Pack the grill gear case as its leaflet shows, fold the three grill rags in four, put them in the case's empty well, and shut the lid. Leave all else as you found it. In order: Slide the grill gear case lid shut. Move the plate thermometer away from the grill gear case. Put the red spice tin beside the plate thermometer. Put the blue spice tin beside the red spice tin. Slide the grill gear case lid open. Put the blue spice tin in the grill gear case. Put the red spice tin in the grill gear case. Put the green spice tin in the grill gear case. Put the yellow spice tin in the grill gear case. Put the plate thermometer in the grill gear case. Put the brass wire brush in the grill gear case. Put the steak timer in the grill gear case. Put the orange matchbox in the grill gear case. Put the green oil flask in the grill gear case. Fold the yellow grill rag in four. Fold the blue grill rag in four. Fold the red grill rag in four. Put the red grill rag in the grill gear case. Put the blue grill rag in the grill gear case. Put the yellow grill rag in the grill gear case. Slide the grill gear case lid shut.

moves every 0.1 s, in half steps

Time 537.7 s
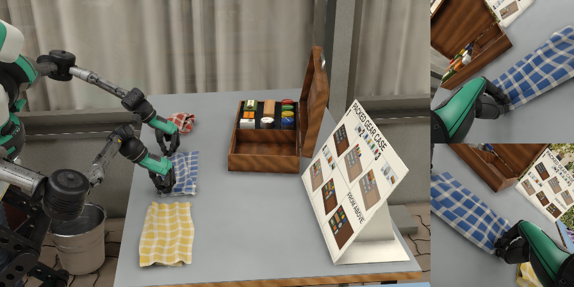C527 R453719598502600500600498507000t515538625i525550626m506551625r490540565l479539559e407667513 L452717658501600500400501498000t515461626i525449626m507448626r490460565l479461559e357653704

Rr500500497 Lr500500497
Rr500500497l501500498 L499504502r500500497l501500497
Rl500500498 Li499506498
Rr500500497l500500498 Lr500500497
Rr500500497l500500498 Lr500500497l500500498
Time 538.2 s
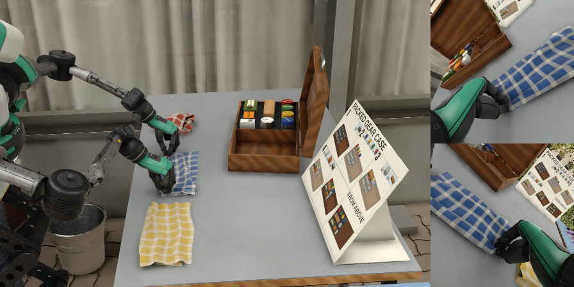C527 R453719598502600500600498507000t515539625i525550625m506552625r490540561l479539555e407667513 L452717658501600500400501498000t515461626i524450626m506448626r490460561l479461555e357653704

Rl500501498 Ll500500498
R503498499t501516494i497493497m500494497r500501497l500501498 L499500502t502482494i498507497m500507496r500499497
R503488499t501518493i497492497m499493496l500501498 L502490501t502480493i497508497m500508496l500499498
R504478500l500501498 L504480501
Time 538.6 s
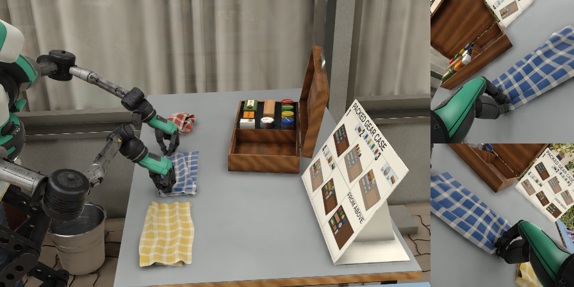C527 R453718598502600500600498507000t515539625i524550626m507552625r490541557l479540553e407667513 L452717658501600500400501498000t515461626i525449626m507448626r491460558l479460553e357653704

R504472500r499501499 L504472501r499499499
R504470500m500493497l500501499 L504470501m498508496l500499499
R504470500r499501499 L506470500r499499499
R508468501r500502499 L511468500501500498500r500498499
